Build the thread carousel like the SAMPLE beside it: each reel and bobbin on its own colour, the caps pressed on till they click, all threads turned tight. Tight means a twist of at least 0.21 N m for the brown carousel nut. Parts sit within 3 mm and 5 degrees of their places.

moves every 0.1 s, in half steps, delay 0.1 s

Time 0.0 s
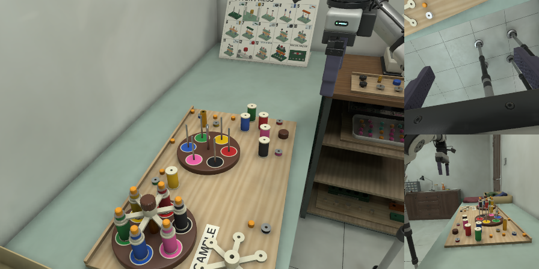C536 R558565377500600499546501589110e591539455

hold
B505499500
B516495500
B528492500
B533490500
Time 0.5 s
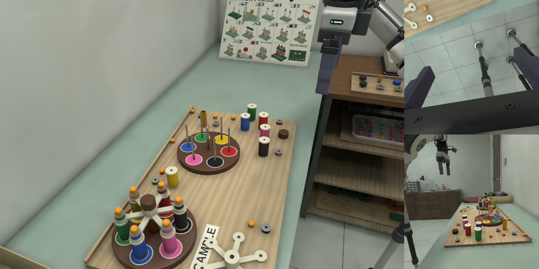C536 R556565379500600499546501589110e589539456

B525493500
hold
hold
hold
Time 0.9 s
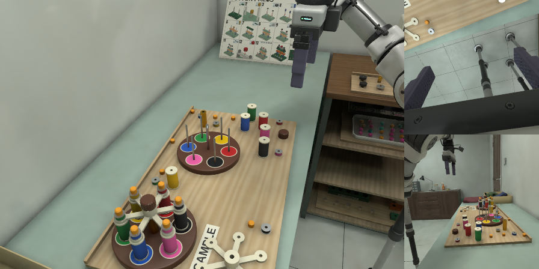C536 R549565386500600499546501589110e581539464

hold
hold
hold
R500498500
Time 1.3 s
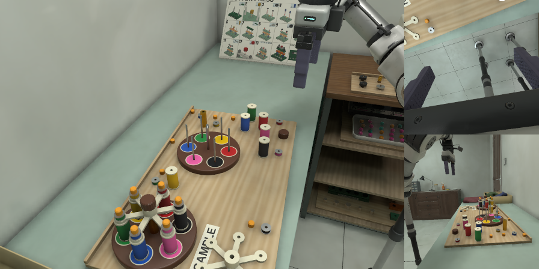C536 R549565385500600499546501589110e582539463

R498502502498500500460
R495528517498500500460
R489560537500500500460
R481578559
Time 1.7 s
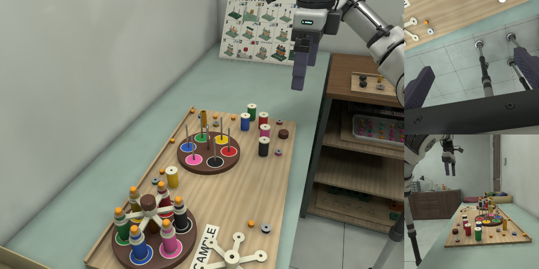C536 R549569388500600498546502589109e582541465

R477580572500500500460e545550544
R474578580500500500460e563538543
R475576582502500500472e570522536
R474578580e564520529
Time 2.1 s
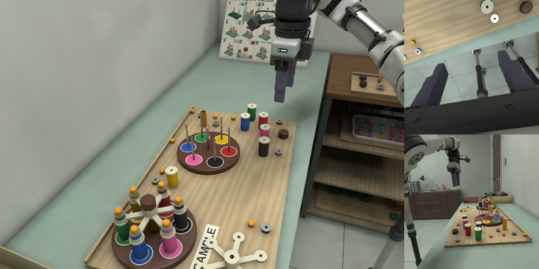C536 R544586403500600498546501589065e591551474

R478582575e552532525
R484590554
R490598532
R496600513
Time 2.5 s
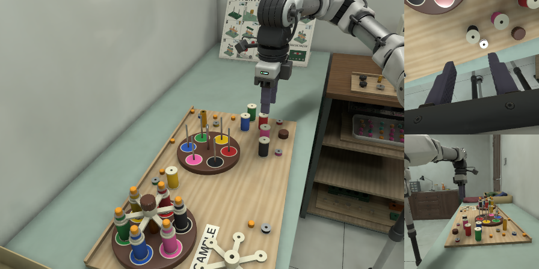C536 R539604416500600499546501589045e601559480

R499594504
R500568500
R500540500
R500518500
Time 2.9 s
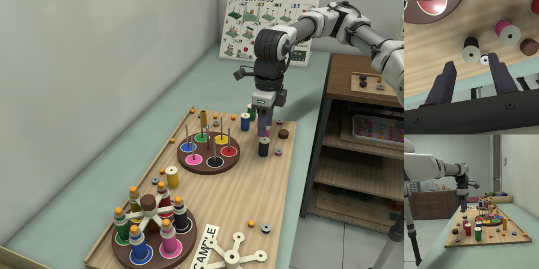C536 R539622417500600499545501589045e602568482

hold
hold
R500500500
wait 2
R500504500
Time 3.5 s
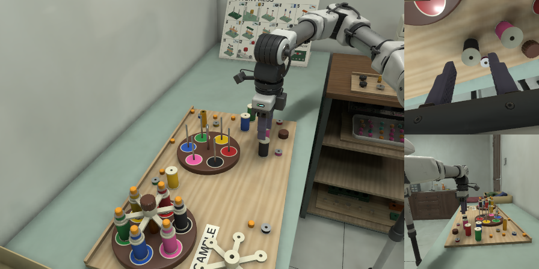C536 R539623417500600499546501589045e602570482

R500512500
R502526500
R502538498
R502544500
